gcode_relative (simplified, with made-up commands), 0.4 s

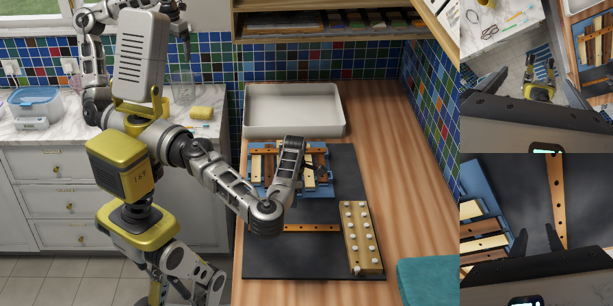R 246 -418 88, 0 0 -100, -82 -57 0, 37. L 322 111 427, 0 0 -100, 0 -100 0, 110. Base. Camera -727 -1005 1132, 61 52 -60, 62 -78 -6

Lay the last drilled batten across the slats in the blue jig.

T1 G91 G1 X-43.5 Y-29.9 Z-22.4
